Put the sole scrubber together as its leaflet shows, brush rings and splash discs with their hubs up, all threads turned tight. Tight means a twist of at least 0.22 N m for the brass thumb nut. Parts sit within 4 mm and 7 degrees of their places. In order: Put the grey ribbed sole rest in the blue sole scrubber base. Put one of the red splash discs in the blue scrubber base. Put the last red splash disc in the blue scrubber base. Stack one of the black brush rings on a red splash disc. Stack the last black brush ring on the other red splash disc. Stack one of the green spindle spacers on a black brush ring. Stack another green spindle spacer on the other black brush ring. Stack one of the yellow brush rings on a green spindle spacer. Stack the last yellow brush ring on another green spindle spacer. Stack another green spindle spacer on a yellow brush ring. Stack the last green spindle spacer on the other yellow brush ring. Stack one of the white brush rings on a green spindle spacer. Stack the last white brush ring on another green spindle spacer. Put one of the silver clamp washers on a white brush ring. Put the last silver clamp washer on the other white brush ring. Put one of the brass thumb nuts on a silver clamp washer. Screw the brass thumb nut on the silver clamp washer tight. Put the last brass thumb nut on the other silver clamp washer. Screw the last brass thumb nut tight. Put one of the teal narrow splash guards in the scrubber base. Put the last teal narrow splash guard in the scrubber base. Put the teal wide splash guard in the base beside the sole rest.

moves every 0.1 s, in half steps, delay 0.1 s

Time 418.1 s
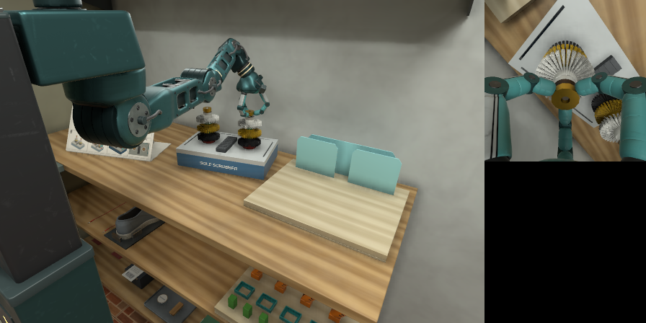C527 R512590521500600500400500502030t500477635i520512636m479512636e474552461

R500500500500432500500t500498500
R501500498499422502500
R501500498499418502500
R501500498500418500500t500500501i500500501m500500501
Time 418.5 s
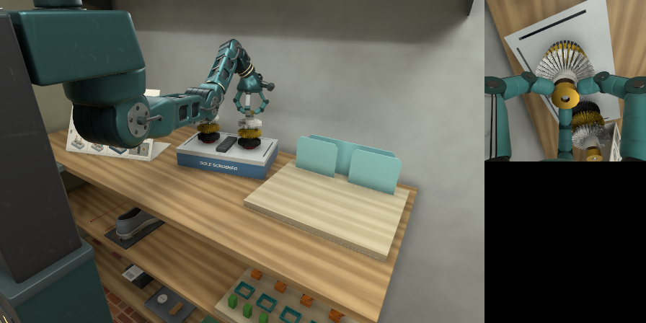C527 R512589521500600500413500450034t500475635i522512636m477513636e477564458

R500500500500438500500t500503501i497498501m503498501
R502500501502470501500
Rt500501500i499500500m501500500
Rt500502498i497498497m504498497
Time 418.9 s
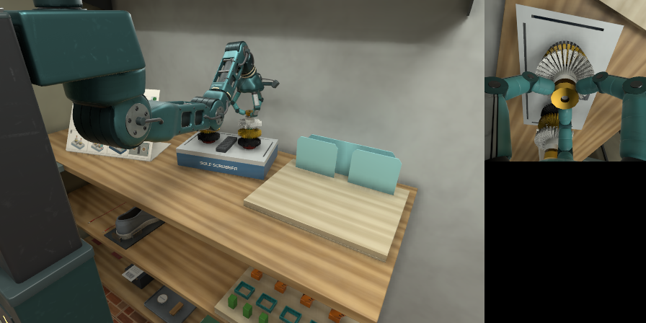C527 R512589521500600500437500422031t500477637i520511637m479512637e479567456

Rt500505497i493496495m507496495
Rt500506496i492495494m509495494
Rt500507497i492495496m509495495
R500500500
